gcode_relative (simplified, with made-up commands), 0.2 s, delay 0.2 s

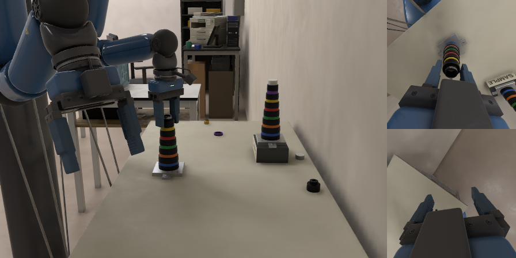R 395 -398 277, 36 -21 -91, -50 -87 0, 94. L 254 170 159, 0 0 -100, 45 89 0, 47. Base. Camera 689 -862 480, -31 90 -30, 95 32 -1

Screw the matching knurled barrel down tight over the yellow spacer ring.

T2 G91 G1 X0.0 Y0.0 Z0.0 A0.0 B0.0 C0.0 S30.7
